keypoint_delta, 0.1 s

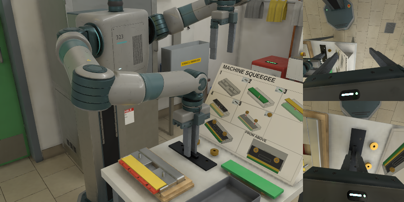R 125 559 853, 0 100 0, 80 0 60, 19. L 280 284 1145, 0 100 0, 66 0 75, 128. Base. Camera 579, -1 39 92, 100 2 0

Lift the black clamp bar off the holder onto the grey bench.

R499500500493501493509501505 L500500500 B500500500
